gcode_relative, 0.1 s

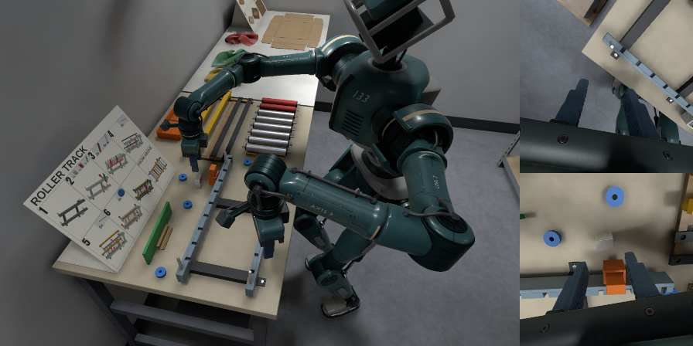R 574 -82 114, 1 -2 -100, -26 -97 2, 46. L 448 344 231, 0 0 -100, 0 -100 0, 45. Base. Camera 549 735 843, -16 -70 -70, -97 23 0

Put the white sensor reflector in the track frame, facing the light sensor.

T1 G91 G1 X0.3 Y-0.1 Z-7.8 A0.3 B0.3 C-1.4 S45.9
